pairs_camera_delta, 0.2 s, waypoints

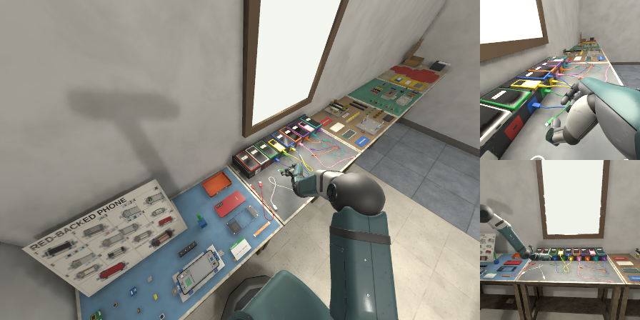R 265 52 921, -44 -3 90, 79 -48 37, 20, tips 17 23 107, 17 71 108, 7 44 74. Base. Head 52 50. Camera 825, 0 -64 -77

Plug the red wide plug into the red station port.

position x=-1 y=+0 z=-2 rotation rx=+0.0 ry=+0.1 rz=-0.2 grip=+1 thumb thumb_x=+0 thumb_y=+0 thumb_z=+0 index index_x=+0 index_y=+0 index_z=+0 middle middle_x=+0 middle_y=-1 middle_z=-1 | base forward=-44 left=+0 turn_left=-0.1
